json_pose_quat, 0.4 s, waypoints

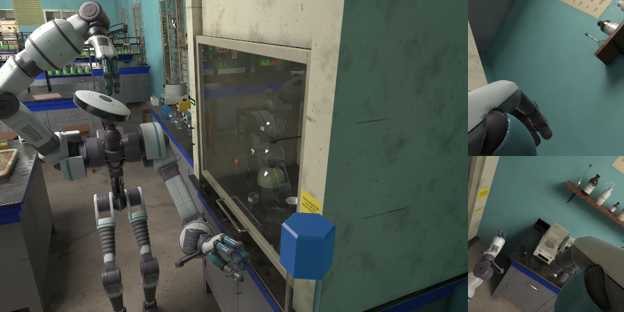R 508 10 705, 0 0 -100, 100 0 0, 119, tips 21 -14 152, 30 130 154, 6 130 155. L 1036 270 233, 87 38 -31, -32 -4 -95, 39, tips 21 -28 153, 30 -87 154, 6 -88 155. Camera 1796 -60 918, -86 35 -37, 38 92 0
{"right": {"position": [0.508, 0.010, 0.705], "rotation": [0.000, -0.707, -0.707, 0.000], "gripper": 0.119, "thumb": [0.021, -0.014, 0.152], "index": [0.030, 0.130, 0.154], "middle": [0.006, 0.130, 0.155]}, "left": {"position": [1.036, 0.270, 0.233], "rotation": [0.508, -0.655, 0.474, -0.298], "gripper": 0.039, "thumb": [0.021, -0.028, 0.153], "index": [0.030, -0.087, 0.154], "middle": [0.006, -0.088, 0.155]}}

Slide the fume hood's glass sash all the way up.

{"left": {"position": [0.898, 0.312, 0.173], "rotation": [0.566, -0.736, 0.319, -0.190], "gripper": 0.038, "thumb": [0.022, -0.028, 0.153], "middle": [0.006, -0.087, 0.155]}}
